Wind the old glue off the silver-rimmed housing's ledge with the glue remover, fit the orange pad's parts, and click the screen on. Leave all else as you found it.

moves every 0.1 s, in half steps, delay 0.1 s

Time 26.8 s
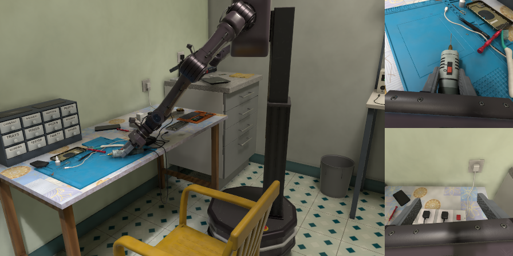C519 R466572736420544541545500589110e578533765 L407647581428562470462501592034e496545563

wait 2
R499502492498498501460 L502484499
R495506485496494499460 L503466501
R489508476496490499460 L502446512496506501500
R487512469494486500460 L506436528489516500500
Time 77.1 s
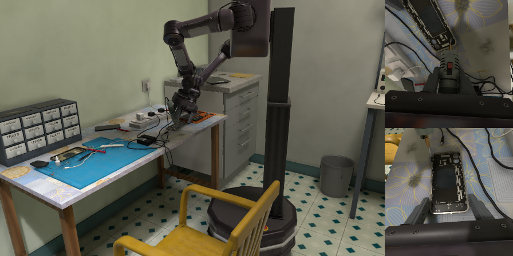C519 R476648701464570438414500550076e554545754 L464628665456590505540525412034e475512610

L498500490
L498500490496500501500
L497500491
L497500492496500501500
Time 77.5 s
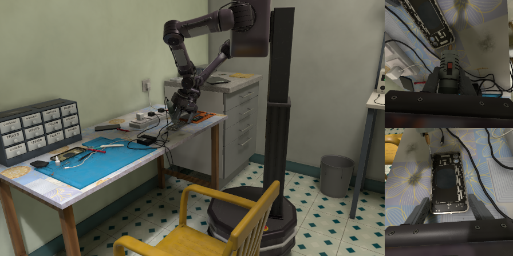C519 R477648701464570438414500550076e555545754 L463628663455589503540524412034e475512610

L499500492496500501500
L499500492496500501500
L497500491496500501500
L495500491496500501500
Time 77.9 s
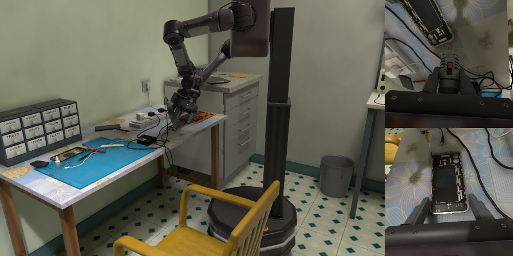C519 R477648701464570438414500550076e555545754 L463627662455589502540523411034e475512610

L495498491496500501500
L494492496
L496484501
L508478499
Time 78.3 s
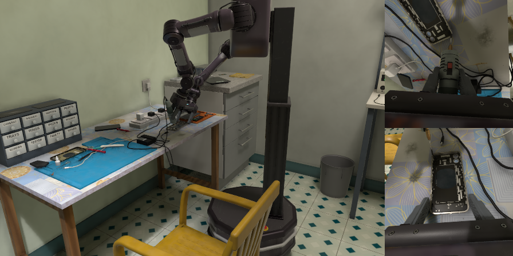C519 R476648701464570438414500550076e555545754 L461627661454589500540521411034e475511610

L519480493
L514486493
hold
L501498497
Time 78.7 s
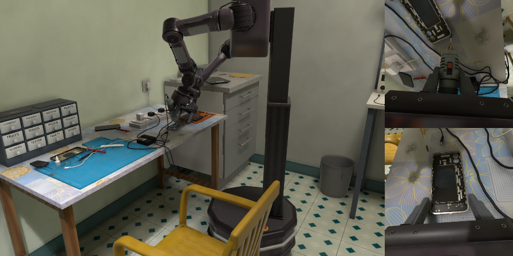C519 R477648701464570439414500551076e555545754 L464624660454589500540521411034e474509610

hold
hold
hold
L504498499
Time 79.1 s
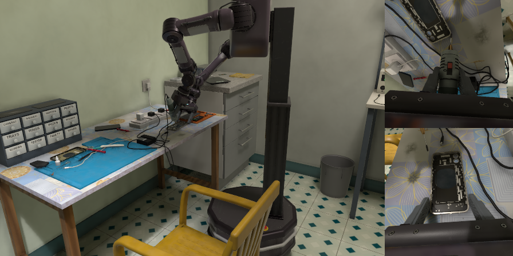C519 R476648701464570439414500551076e555545754 L463624660454589500540521411034e474509610

L504500499
hold
L501498497
hold
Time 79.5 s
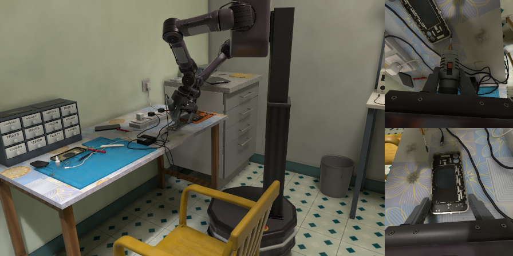C519 R476648701464570439414500551076e555545754 L464624661454589500540521411034e474510610

hold
hold
hold
hold
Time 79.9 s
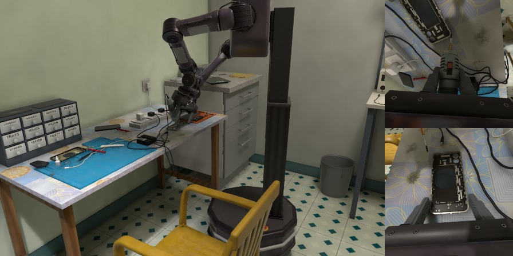C519 R476648701464570439414500551076e555545754 L464624660454589500540521411034e474510610

hold
hold
hold
hold
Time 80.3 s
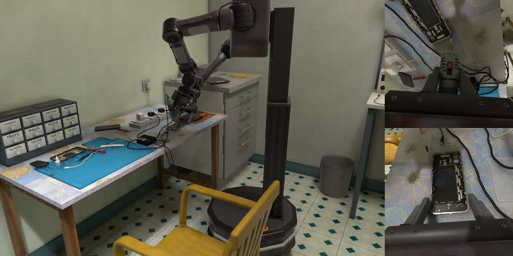C519 R476648701464570439414500551076e555545754 L464624660454589500540521411034e474510610

hold
hold
hold
hold
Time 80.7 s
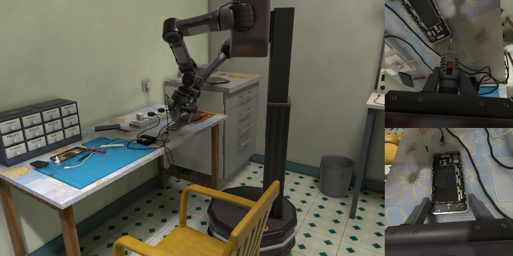C519 R476648701464570439414500551076e555545754 L464624660454589500540521411034e474510610

hold
hold
hold
hold
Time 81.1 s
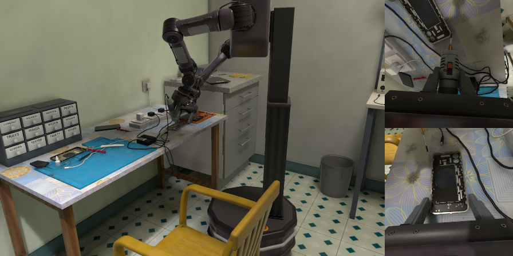C519 R476648701464570439414500551076e555545754 L464624660454589500540521411034e474510610

hold
hold
hold
hold
